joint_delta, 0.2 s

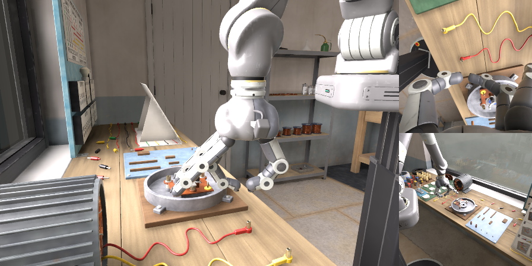R joints -53 35 -3 119 -4 30 25, 357 348 78, 0 -1 -100, 97 24 0, 10, tips 0 -18 158, 30 125 157, 0 16 160, -30 124 157. Torso joints 902. Base. Camera 339 792 286, 23 -95 -22, -97 -23 0

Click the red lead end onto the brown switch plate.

R509532530500472457437501t500500500i500499501m500500500r500501500 B500500500
